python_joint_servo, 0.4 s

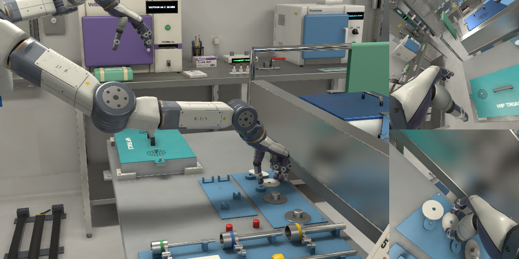R joints 50 33 -29 40 46 -48 -5, 719 -461 20, 0 0 -100, 100 -9 0, 39, tips 15 20 124, 24 72 125, 6 76 125, -10 40 60, -21 39 54. L joints 98 27 -80 112 65 -96 82, 519 32 343, 0 0 -100, -100 0 0, 96, tips 15 12 123, 21 -106 124, 4 -106 125, -13 -107 122, -28 -104 102. Torso joints 781. Base. Camera -30 -1433 526, 45 85 -29, 88 -47 -1
right.servo_j([0.870, 0.579, -0.504, 0.699, 0.808, -0.834, -0.094])
right.gripper.move(0.039)
right.move_thumb(0.015, 0.020, 0.124)
right.move_index(0.024, 0.072, 0.125)
right.move_middle(0.006, 0.076, 0.125)
right.move_ring(-0.010, 0.040, 0.060)
right.move_little(-0.021, 0.039, 0.054)
left.servo_j([1.710, 0.463, -1.392, 1.951, 1.130, -1.679, 1.425])
left.gripper.move(0.096)
left.move_thumb(0.015, 0.012, 0.123)
left.move_index(0.021, -0.106, 0.124)
left.move_middle(0.004, -0.106, 0.125)
left.move_ring(-0.013, -0.107, 0.122)
left.move_little(-0.028, -0.104, 0.102)
torso.move(0.781)
base.move(0.000, 0.000, 0.000)

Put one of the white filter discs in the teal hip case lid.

right.servo_j([0.863, 0.594, -0.502, 0.739, 0.802, -0.858, -0.073])
right.gripper.move(0.024)
right.move_thumb(0.016, 0.024, 0.123)
right.move_middle(0.006, 0.072, 0.124)
right.move_ring(-0.010, 0.040, 0.059)
right.move_little(-0.021, 0.040, 0.054)
left.servo_j([1.710, 0.464, -1.391, 1.953, 1.130, -1.680, 1.426])
